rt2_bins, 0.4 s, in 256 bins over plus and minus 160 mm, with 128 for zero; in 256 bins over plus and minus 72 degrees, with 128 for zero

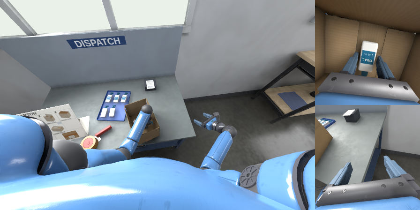R 492 -291 118, 63 53 -57, 65 -76 0, 94. L 424 154 35, -9 17 -98, 87 50 0, 54. Base. Camera 99 7 877, 53 6 -84, 11 -99 0

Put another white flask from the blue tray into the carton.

0 128 128 128 128 128 128 1 129 127 187 126 119 128 109 128 128 128
